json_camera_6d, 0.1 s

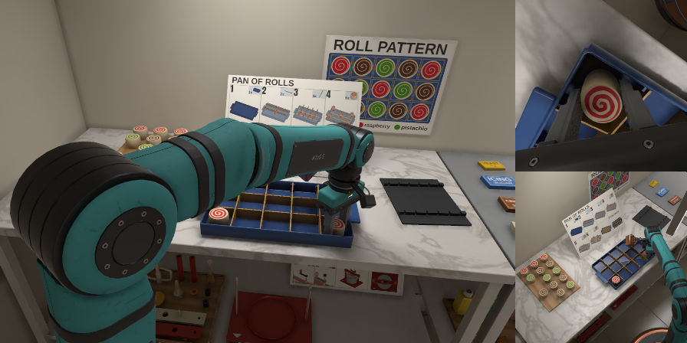R 190 136 876, -2 85 52, -78 31 -54, 42. Base. Camera 599, 2 -85 -52
{"arm": {"position": [0.190, 0.136, 0.876], "rotation": [0.624, 0.416, -0.662, -0.781, 0.312, -0.540], "gripper": 0.042}, "base": [0.000, 0.000, 0.000]}

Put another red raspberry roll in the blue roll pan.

{"arm": {"position": [0.190, 0.135, 0.876], "rotation": [0.624, 0.415, -0.662, -0.781, 0.311, -0.541], "gripper": 0.051}, "base": [0.000, 0.000, 0.000]}
